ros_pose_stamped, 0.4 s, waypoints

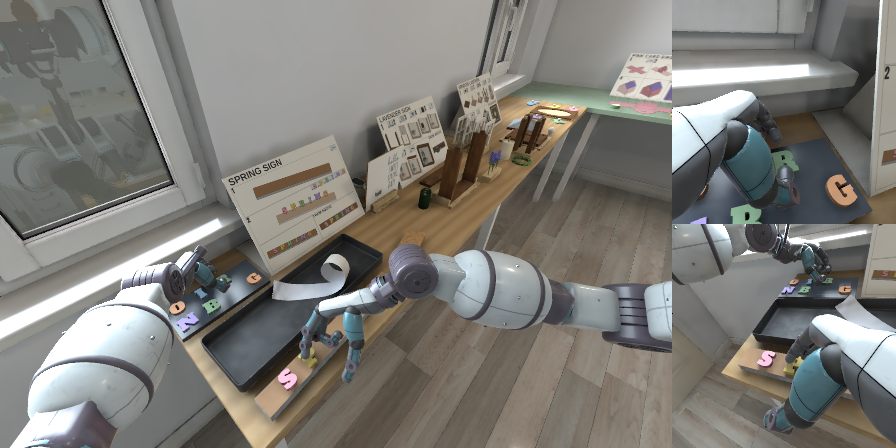R 531 69 54, -33 60 -73, 93 35 -13, 55, tips 21 6 153, 22 109 155, 8 55 93. L 916 162 30, 7 -57 -82, -99 -13 1, 24, tips 24 -27 133, 25 -89 135, 9 -54 93. Base. Camera 252 227 633, 66 -46 -60, -59 -81 -3
right_pose: {position: {x: 0.5311, y: 0.0693, z: 0.0538}, orientation: {x: -0.547, y: -0.751, z: -0.156, w: 0.334}}
right_gripper: {position: 0.0550}
right_thumb: {thumb_x: 0.0211, thumb_y: 0.0062, thumb_z: 0.1532}
right_index: {index_x: 0.0217, index_y: 0.1085, index_z: 0.1546}
right_middle: {middle_x: 0.0085, middle_y: 0.0546, middle_z: 0.0933}
left_pose: {position: {x: 0.9157, y: 0.1617, z: 0.0302}, orientation: {x: 0.719, y: -0.626, z: 0.223, w: 0.202}}
left_gripper: {position: 0.0240}
left_thumb: {thumb_x: 0.0239, thumb_y: -0.0272, thumb_z: 0.1332}
left_index: {index_x: 0.0251, index_y: -0.0889, index_z: 0.1349}
left_middle: {middle_x: 0.0087, middle_y: -0.0543, middle_z: 0.0927}
base: {forward: 0.0000, left: 0.0000, turn_left: 0.000}

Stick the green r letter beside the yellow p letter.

right_pose: {position: {x: 0.5298, y: 0.0693, z: 0.0483}, orientation: {x: -0.550, y: -0.749, z: -0.145, w: 0.340}}
right_gripper: {position: 0.0557}
right_thumb: {thumb_x: 0.0211, thumb_y: 0.0063, thumb_z: 0.1532}
right_index: {index_x: 0.0186, index_y: 0.1105, index_z: 0.1543}
right_middle: {middle_x: 0.0087, middle_y: 0.0546, middle_z: 0.0936}
left_pose: {position: {x: 0.9173, y: 0.1616, z: 0.0276}, orientation: {x: 0.720, y: -0.626, z: 0.222, w: 0.201}}
left_gripper: {position: 0.0243}
left_thumb: {thumb_x: 0.0239, thumb_y: -0.0272, thumb_z: 0.1329}
left_index: {index_x: 0.0251, index_y: -0.0889, index_z: 0.1348}
left_middle: {middle_x: 0.0087, middle_y: -0.0544, middle_z: 0.0926}
base: {forward: 0.0001, left: -0.0001, turn_left: 0.000}
